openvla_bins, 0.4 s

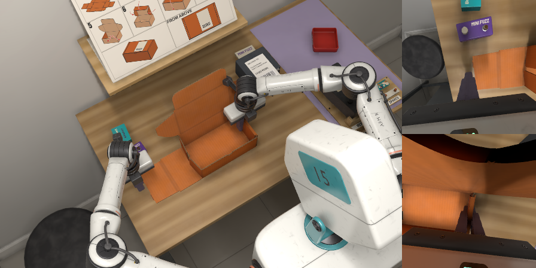R 140 -29 1490, 3 39 92, 85 -49 18, 9. L -196 167 1400, 7 46 89, 85 -49 19, 0. Base. Camera 1341, -7 -46 -89

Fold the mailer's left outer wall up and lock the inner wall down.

128 128 128 128 128 128 0 132 135 144 128 128 128 0 128 128 128
